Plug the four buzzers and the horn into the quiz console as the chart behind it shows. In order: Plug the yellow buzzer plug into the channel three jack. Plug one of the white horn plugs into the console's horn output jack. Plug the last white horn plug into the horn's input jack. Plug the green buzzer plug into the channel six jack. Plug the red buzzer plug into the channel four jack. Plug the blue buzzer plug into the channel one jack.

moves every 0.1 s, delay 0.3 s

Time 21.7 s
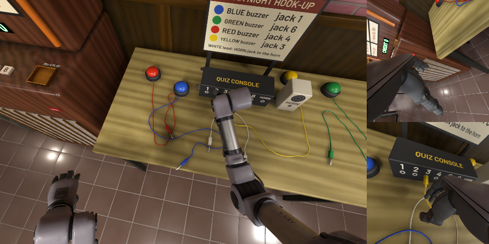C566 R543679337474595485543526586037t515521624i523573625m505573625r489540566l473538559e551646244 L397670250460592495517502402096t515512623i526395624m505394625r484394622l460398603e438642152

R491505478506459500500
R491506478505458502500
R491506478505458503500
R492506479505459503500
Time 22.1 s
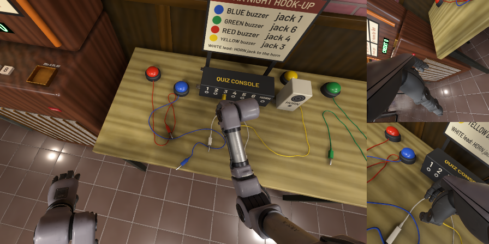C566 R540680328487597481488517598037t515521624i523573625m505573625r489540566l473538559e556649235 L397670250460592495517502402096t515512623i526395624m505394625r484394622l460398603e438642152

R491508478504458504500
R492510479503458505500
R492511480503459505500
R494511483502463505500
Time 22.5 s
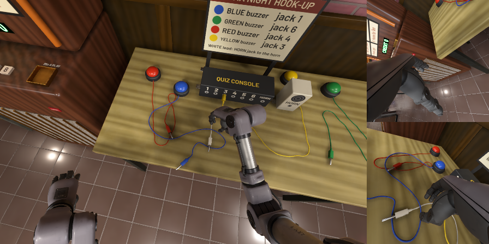C566 R537682320494598482439510579037t515521624i523573625m505573625r489540566l473538559e563650233 L397670250460592495517502402096t515512623i526395624m505394625r484394622l460398603e438642152

R494512485501468505500
R496515488500478503500
R496517490499488502500
R497512494499495501500
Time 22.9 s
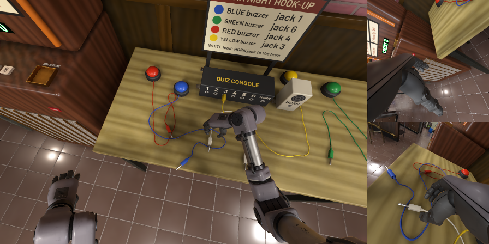C566 R534687312497599484406502535037t515521624i523573625m505573625r489540566l473538559e568649234 L397670250460592495517502402096t515512623i526395624m505394625r484394622l460398603e438642152

hold
hold
R501500500
hold
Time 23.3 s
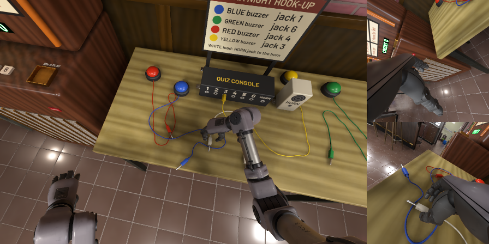C566 R532692309497599483402500519037t515521624i523573625m505573625r489540566l473538559e567649236 L397670250460592495517502402096t515512623i526395624m505394625r484394622l460398603e438642152

hold
hold
R501500500
hold
hold
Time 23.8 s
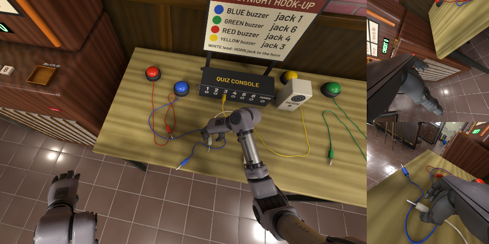C566 R533692309497599483402500519037t515521624i523573625m505573625r489540566l473538559e568649236 L397670250460592495517502402096t515512623i526395624m505394625r484394622l460398603e438642152

hold
R497507500t500502500i500499500m500499500
R495513500t500505500i500496500m500496500
R495514499
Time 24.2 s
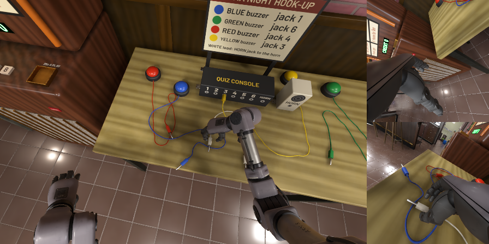C566 R533692309497599483402500519037t515521624i523573625m505573625r489540566l473538559e568649236 L397670250460592495517502402096t515512623i526395624m505394625r484394622l460398603e438642152

R498512499t500504500i500496500m500496500
R500509500t500504500i500496500m500496500
R500505500i500496500m500496500
R499502500t500504500i500496500m500496500
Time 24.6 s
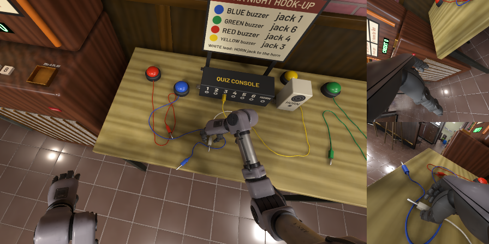C566 R531697309497599483402500519029t515525624i522569625m505569625r489540566l473538559e566649236 L397670250460592495517502402096t515512623i526395624m505394625r484394622l460398603e438642152

R500501500t500504500i500496500m500496500
R500501500i500496500m500496500
Rt500504500i500496500m500496500
Rt500504500i500496500m500496500
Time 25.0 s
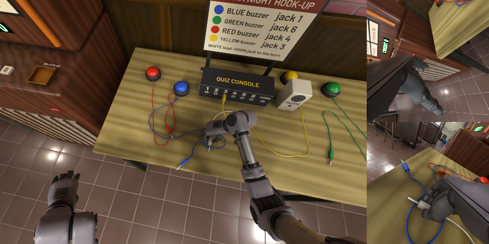C566 R531699309497599483402500519020t515529624i522564625m505565625r489540566l473538559e565649235 L397670250460592495517502402096t515512623i526395624m505394625r484394622l460398603e438642152

Rt500499500i500496500m500495500
Rt500504498i500498499m500498499
Rt501516495i500494498m500494497r500501498l500500499
Rt503528489i499490496m500490495r500500497l500500497
Rt503529488i499487495m500488494
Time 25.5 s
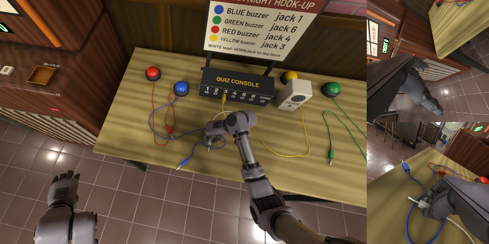C566 R531699309497599483402500519013t515532625i522560625m505560626r489540566l473538559e565649236 L397670250460592495517502402096t515512623i526395624m505394625r484394622l460398603e438642152

R501498500i499486494m500487493r500500497
R504490501r500500497l500500498
R509481503500502500500t504527489l500500498
R518478505500512499500i499486495r500500497l500500498
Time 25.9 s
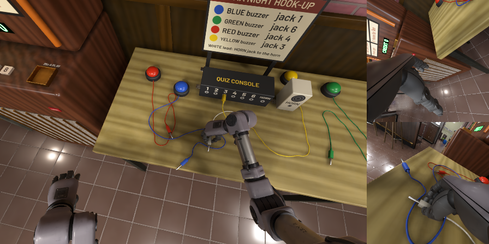C566 R531699309497599483402500519010t515535624i522560625m505560625r489540563l473538556e566649235 L397670250460592495517502402096t515512623i526395624m505394625r484394622l460398603e438642152

R526479506499523499500m500487494l500501498
R529483507499533499500
R529487508499538498500r500501498l500501498
R529490508499541498500
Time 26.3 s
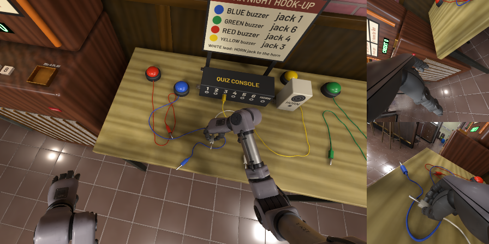C566 R536692310496599484405501530010t514534624i522560625m505559624r489540559l473538554e574649233 L397670250460592495517502402096t515512623i526395624m505394625r484394622l460398603e438642152

R529492508499541499500
R529494509498542499500r500501499l500501499
R530495509498542499500
R530496509498542499500
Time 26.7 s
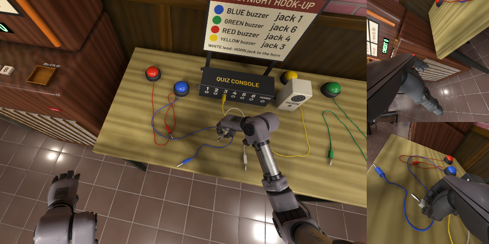C566 R548686313490598486434504575010t514535624i522560625m505560625r488541557l472539552e585648223 L397670250460592495517502402096t515512623i526395624m505394625r484394622l460398603e438642152

R530497509498541499500r500501499
R530498510498541499500
R529498511498542499500
R529499511497542499500
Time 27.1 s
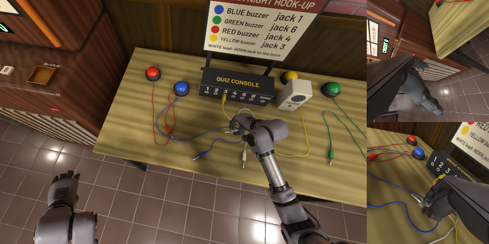C566 R560684317483598491487507599010t514535624i522560625m505560625r488542556l472540551e586648218 L397670250460592495517502402096t515512623i526395624m505394625r484394622l460398603e438642152

R529500511497542500500
R529501512498542500500
R529502513498542501500
R528503514498542501500
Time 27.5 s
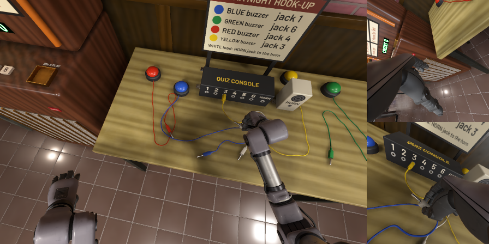C566 R571683321480598498538510592010t514535624i522560625m505560625r488543555l472540551e583648220 L397670250460592495517502402096t515512623i526395624m505394625r484394622l460398603e438642152

R528503514498542501500
R526504515498542501500
R524505517499540501500
R521506518499538501500
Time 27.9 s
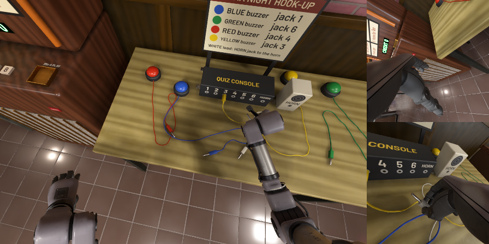C566 R583684327479597508582514555010t515535624i522560625m505560625r488543555l472540551e580648228 L397670250460592495517502402096t515512623i526395624m505394625r484394622l460398603e438642152

R518506517500532501500
R514507518500522501500
R510508517500510500500
R505505511500504500500
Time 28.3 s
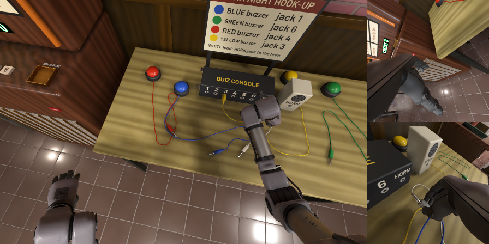C566 R593686334484597517599516502010t515535624i522560625m505560625r488543555l472540551e577645243 L397670250460592495517502402096t515512623i526395624m505394625r484394622l460398603e438642152

R501502504
hold
R500500500t505527489i499485494
R500500500499499500500
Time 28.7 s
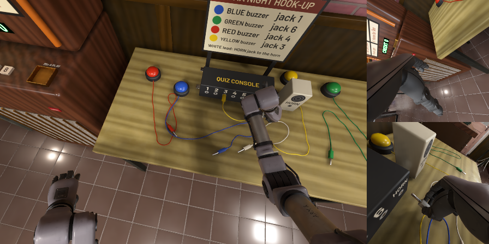C566 R597688341486597520597517481010t515535624i522560625m505560625r488543555l472540551e575641253 L397670250460592495517502402096t515512623i526395624m505394625r484394622l460398603e438642152

R501500501495498501500
R501500503491497503500
R502499505488496504500
R502500505486495505500
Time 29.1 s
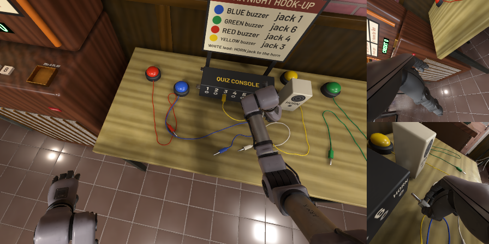C566 R597688341486597520597517481010t515535624i522560625m505559625r488543555l472540551e575641254 L397670250460592495517502402096t515512623i526395624m505394625r484394622l460398603e438642152

R502500504485495505500
R502499504485496505500
R501499503487497504500
R501500502490497503500
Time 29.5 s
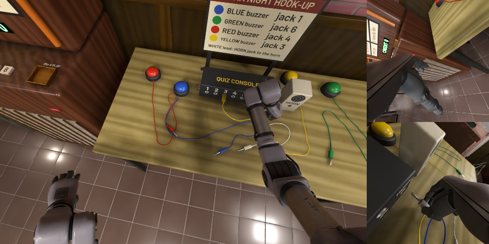C566 R598689342481598504597520483010t516534624i522560625m505559625r488543555l472540551e574637262 L397670250460592495517502402096t515512623i526395624m505394625r484394622l460398603e438642152

hold
R500500500498499501500
hold
hold
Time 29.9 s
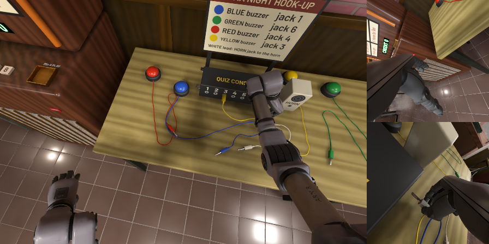C566 R598689342475595483596523485010t516534624i522560625m505559625r488543555l472540551e572628273 L397670250460592495517502402096t515512623i526395624m505394625r484394622l460398603e438642152

hold
hold
R501500503501499499500
R502500507502498499500
R502499509502498500500
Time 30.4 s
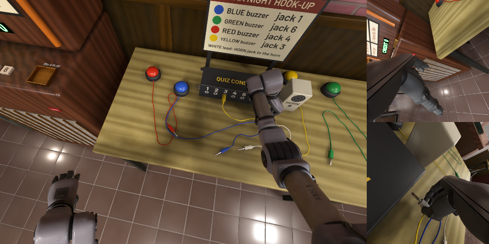C566 R598688342474595482596523485010t516534624i522560625m505559625r488543555l472540551e572628273 L397670250460592495517502402096t515512623i526395624m505394625r484394622l460398603e438642152

R502499509
R502500508
R502500507
R501500506
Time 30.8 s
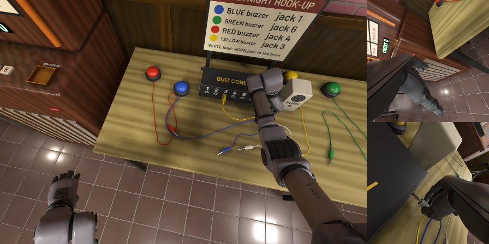C566 R599688345475595484596523487010t516534624i522560625m505559625r488543555l472540551e572626275 L397670250460592495517502402096t515512623i526395624m505394625r484394622l460398603e438642152

R501500505
hold
hold
hold
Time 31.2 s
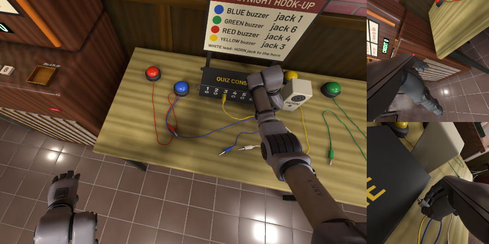C566 R599688348475595484596523487010t515534624i522560625m505559625r488543555l472540551e571623278 L397670250460592495517502402096t515512623i526395624m505394625r484394622l460398603e438642152

R500500501
hold
R501499503
R502500505501500500500
R502500505507502499500
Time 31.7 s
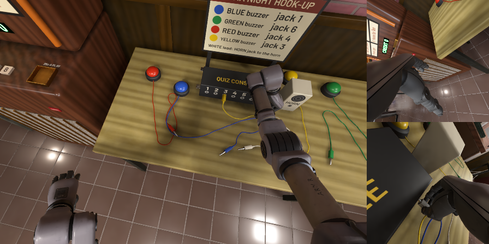C566 R599688348475595484596523487010t516534624i522560625m505559625r488543555l472540551e571622279 L397670250460592495517502402096t515512623i526395624m505394625r484394622l460398603e438642152

R501500501513503498500
R500500498517504497500
R500499499518504498500
R501499499518504498500
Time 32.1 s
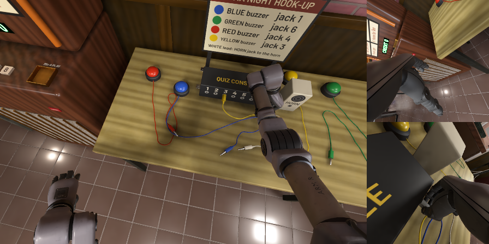C566 R600688350475596487596523487010t515534624i522560625m505559625r488543555l472540551e571622279 L397670250460592495517502402096t515512623i526395624m505394625r484394622l460398603e438642152

R501498499517504498500t504527488m500489495
R501498500512503498500
hold
hold
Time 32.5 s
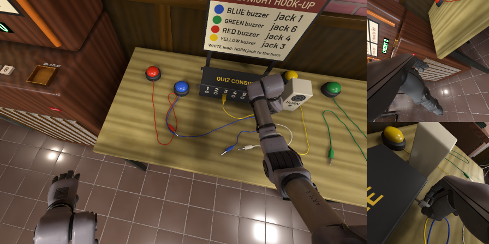C566 R600689349479597514597523488010t515534624i522560625m505558624r488543555l472540551e576636262 L397670250460592495517502402096t515512623i526395624m505394625r484394622l460398603e438642152

R501496503
R501495505502500500500
R502493510
R502491515503500500500
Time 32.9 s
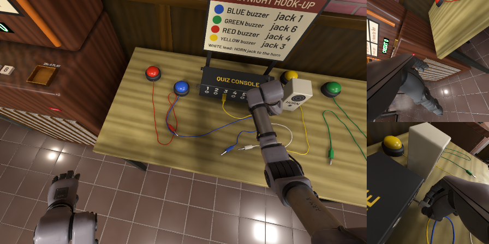C566 R600689349480596521597523488010t515534624i522560625m505558624r488543555l472540551e576637260 L397670250460592495517502402096t515512623i526395624m505394625r484394622l460398603e438642152

R503490519
R503493518503500499500
R503494521503500499500
R503495522t505528488i499486495m500488495
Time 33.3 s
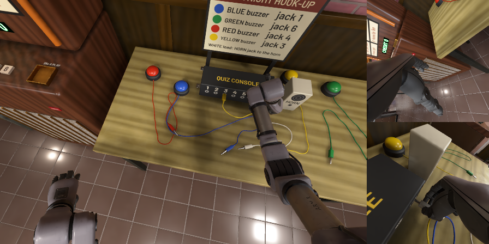C566 R600688352480596522597523488010t514534624i522560625m505558624r488543555l472540551e576635263 L397670250460592495517502402096t515512623i526395624m505394625r484394622l460398603e438642152

R502495516502500500500
hold
hold
R501496508502499500500
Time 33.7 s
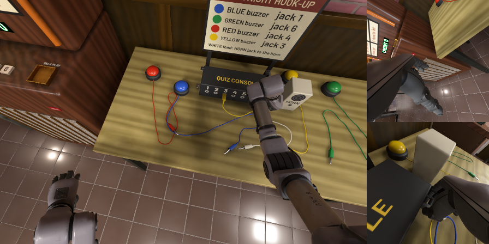C566 R601688356481596522597522487010t512534624i522559625m505558624r488543555l472540551e575633267 L397670249460592495517502402096t515512623i526395624m505394625r484394622l460398603e438642152

R500499504501499500500
R500501500500500500500
R499502498500500501500
R499502498
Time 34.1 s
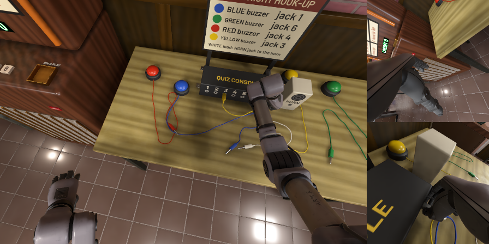C566 R601688356480596522597523487010t512534624i522559625m505558624r488543555l472540551e575633267 L397670250460592494517502402096t515512623i526395624m505394625r484394622l460398603e438642152

hold
hold
R500501500t503522492i499490496m500491496
R501500501t501508498i500497499m500497499
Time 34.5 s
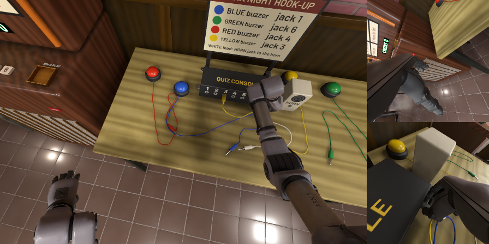C566 R601688355480595522596523487010t514534624i522559625m505558624r488543555l472540551e575634265 L397670250460592495517502402096t515512623i526395624m505394625r484394622l460398603e438642152

Rt500499500i500501500m500501500
hold
Ri500501500m500501500
R500500500t500500499i500501500m500501500
R499498497500500499500t500498500i500503500m500503500
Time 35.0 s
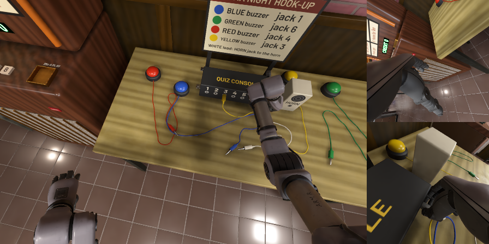C566 R601688355480595522596523487013t513531624i522560625m505559624r488543555l472540551e575634266 L397670250460592495517502402096t515512623i526395624m505394625r484394622l460398603e438642152

R497496493499501498500t501494500i501506500m500507501r500499503l500499502
R496498487499502496500t502493500i501507500m500508501r500499505l500498505
R495501484499503495500t501496500r500499505l501498506
R494503482498504495500r500499506l500499505
R494503483498503495500r500499505l500500503
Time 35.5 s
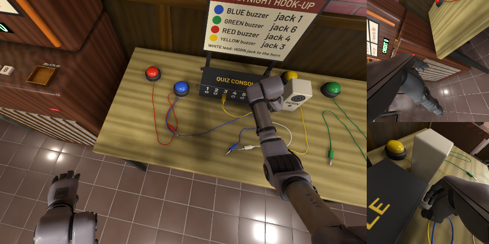C566 R601687353482596521597521486022t514527624i522565625m505564625r488542557l472539552e575635264 L397670250460592495517502402096t515512623i526395624m505394625r484394622l460398603e438642152

R495503487499502497500r500499504l500500502
R497504489r500499503
Rt501500500
hold
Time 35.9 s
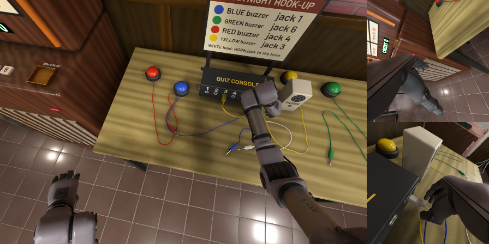C566 R598689345490597520597514482029t514525624i522569625m505568625r489540564l473538559e573639258 L397670250460592495517502402096t515512623i526395624m505394625r484394622l460398603e438642152

hold
hold
R498491494t500498500i500502500m500503500
R496482487500499499500t500496500i500504500m500504500
R494479479500490499500t500497500
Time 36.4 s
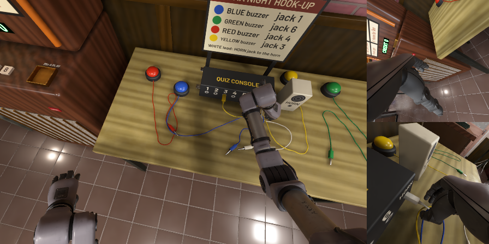C566 R598689344490597520597514481029t515525624i522569625m505569625r489540566l473538559e573640257 L397670250460592495517502402096t515512623i526395624m505394625r484394622l460398603e438642152

R491482473499480498500
R489487470499470498500
R487492470500462497500
R487496471500459497500
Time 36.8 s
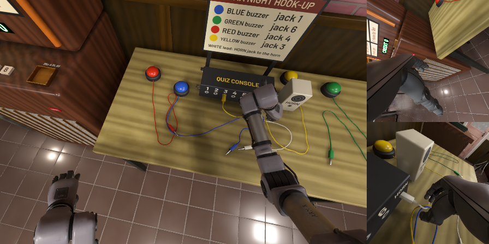C566 R596682338489598519599513490036t515521624i523572625m505572625r489540566l473538559e576644247 L397670250460592495517502402096t515512623i526395624m505394625r484394622l460398603e438642152

R486498471501458498500
R486501472501458498500
R487504472502459498500
R486507472502459498500
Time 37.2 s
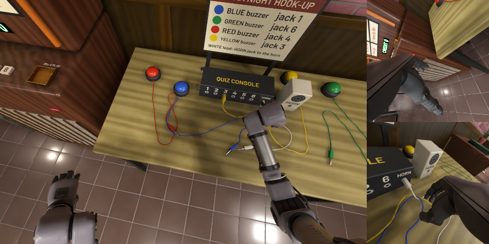C566 R591679325486598512591508541036t515521624i523572625m505572625r489540566l473538559e585647226 L397670250460592495517502402096t515512623i526395624m505394625r484394622l460398603e438642152

R486509472502459499500
R487511474502459500500
R487514475502458500500
R489516478502462501500
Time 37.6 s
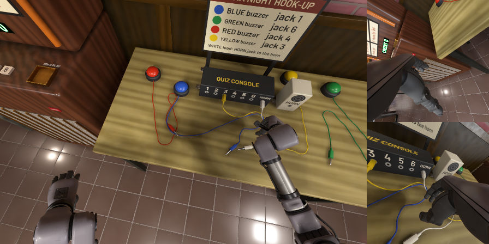C566 R585681313484599505553504585036t515521624i523572625m505572625r489540566l473538559e600642208 L397670250460592495517502402096t515512623i526395624m505394625r484394622l460398603e438642152

R491517482502468501500
R494518487501479501500
R496518492501489501500
R497513496
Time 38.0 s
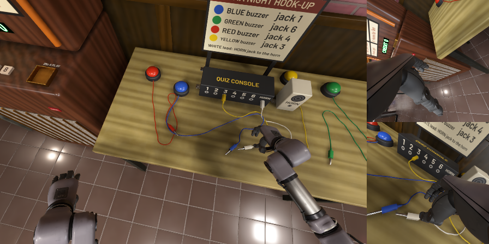C566 R579686303484599499499501600036t515521624i523572625m505572625r489540566l473538559e613632201 L397670250460592495517502402096t515512623i526395624m505394625r484394622l460398603e438642152

R499506498
R501501500
hold
R500501501t500502500i500499500m500499500
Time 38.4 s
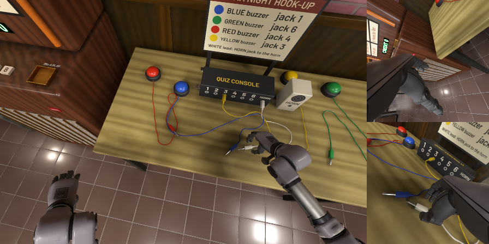C566 R578692300484599498484500599036t515521624i523572625m505572625r489540566l473538559e613632200 L397670250460592495517502402096t515512623i526395624m505394625r484394622l460398603e438642152

R499507502499499500500t500505500i500495500m500495500
R498513503499498501500
R498514503t500504500i500495500m500495500
R499512501t500504500i500495500m500495500
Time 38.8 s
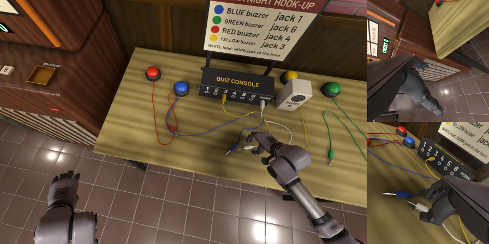C566 R578692300484599498484500599036t515522624i523572625m505572625r489540566l473538559e612632200 L397670250460592495517502402096t515512623i526395624m505394625r484394622l460398603e438642152

R500508500500499500500i500495500m500495500
R500505500t500504500i500495500m500495500
R500502501t500504500i500495500m500495500
Rt500504500i500495500m500495500
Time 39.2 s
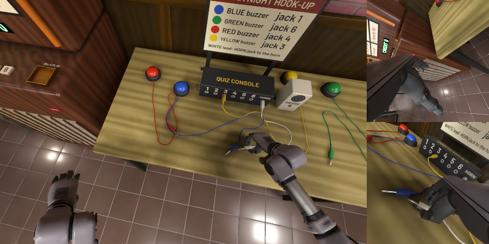C566 R577698301483598496482501598022t515528624i522565625m505565625r489540566l473538559e608635201 L397670250460592495517502402096t515512623i526395624m505394625r484394622l460398603e438642152

R500501500t500504500i500495500m500495500
Rt500501500i500499500m500499500
Rt501511497i500495498m500496498r500501498l500500499
Rt502523492i499490496m500491495r500500497l500500497
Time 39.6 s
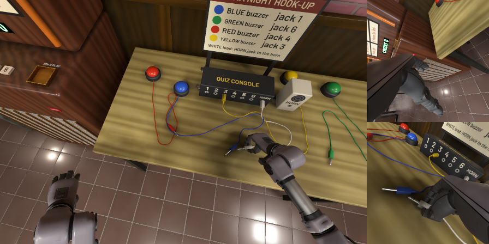C566 R577699301483598496481500598013t515531625i522560626m505559626r489540566l473538559e608636201 L397670250460592495517502402096t515512623i526395624m505394625r484394622l460398603e438642152

Rt503529487i499486494m500487493
Rt503528488r500500497
Rt503528488i499485494m500486493r500500497l500500498
Rr500500497l500500498
R501498500r500500497l500500498
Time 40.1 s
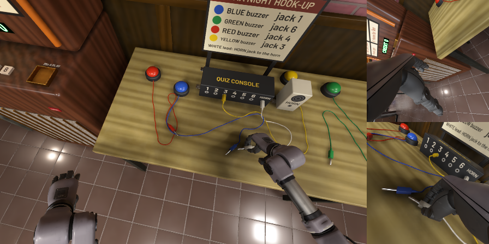C566 R577699301483598496481500598010t515534624i522559625m505559625r489540563l473538556e608636201 L397670250460592495517502402096t515512623i526395624m505394625r484394622l460398603e438642152

R503490501r500501497l500501498
R507482503500502500500
R515476506499510500500r500501498l500501498
R524477508498519500500
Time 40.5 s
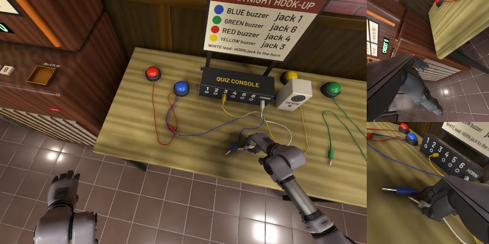C566 R578699301483598496481500598010t515534624i522559625m505559625r489540560l473538554e610635201 L397670250460592495517502402096t515512623i526395624m505394625r484394622l460398603e438642152

R529480511498527500500
R532484512497533500500r500501499l500501499
R533489513497536500500
R534492514497536500500
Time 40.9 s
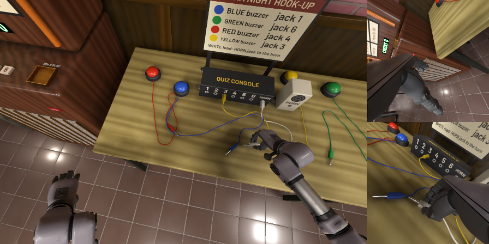C566 R583690303482598497495502600010t515534624i522559625m505559625r488541557l473539552e617629202 L397670250460592495517502402096t515512623i526395624m505394625r484394622l460398603e438642152

R535494515497537501500
R536495517497537501500
R535497517497536501500
R535499518498537502500
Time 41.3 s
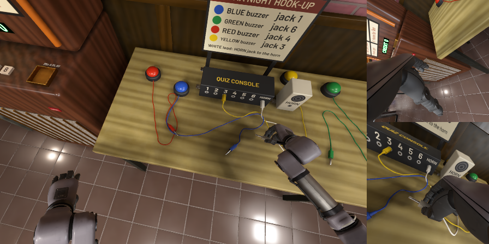C566 R599685309481598503548507588010t515534624i522559625m505559625r488542556l472540551e620627208 L397670250460592495517502402096t515512623i526395624m505394625r484394622l460398603e438642152

R534500519498537502500
R533502520498537502500
R530504521498536503500
R528506522499536503500
